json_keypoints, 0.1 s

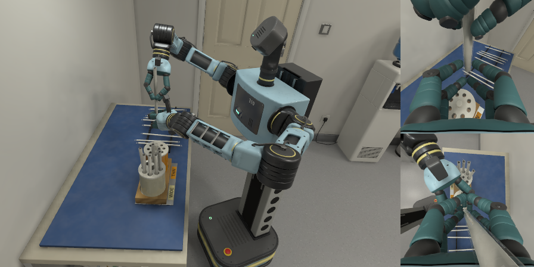R 480 -66 371, 27 42 -86, 92 -37 11, 0, tips 18 -7 131, 19 7 131, -19 13 132, -19 -13 132. L 474 -69 279, 17 -91 -38, -98 -19 0, 13, tips 19 15 131, 19 -14 131, -19 -8 131, -19 7 131. Base. Camera 668 727 795, -35 -73 -58, -92 39 7
{"right": {"points": [447.0, -116.3, 474.3, 470.8, -61.9, 369.5, 489.2, -69.4, 371.7], "thumb": [18.5, -6.6, 130.6], "index": [18.6, 6.8, 131.1], "middle": [-18.6, 12.7, 131.7], "ring": [-18.6, -12.8, 131.7]}, "left": {"points": [453.6, 40.0, 325.1, 458.2, -72.0, 279.2, 490.7, -65.8, 279.3], "thumb": [18.6, 15.2, 131.5], "index": [18.6, -14.1, 131.5], "middle": [-18.6, -7.9, 131.1], "ring": [-18.6, 7.0, 131.3]}, "base": [0.0, 0.0, 0.000]}

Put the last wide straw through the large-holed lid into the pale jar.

{"right": {"points": [447.2, -116.3, 474.3, 470.8, -61.9, 369.4, 489.7, -69.6, 371.7], "thumb": [18.5, -5.4, 129.9], "index": [18.6, 3.7, 130.0], "middle": [-18.6, 7.4, 130.0], "ring": [-18.6, -7.4, 130.0]}, "left": {"points": [453.6, 40.0, 325.1, 464.6, -70.8, 279.2, 484.2, -67.1, 279.2], "thumb": [18.5, 11.2, 129.4], "index": [18.6, -9.1, 129.5], "middle": [-18.6, -4.9, 129.1], "ring": [-18.6, 4.0, 129.3]}, "base": [0.0, 0.1, 0.000]}
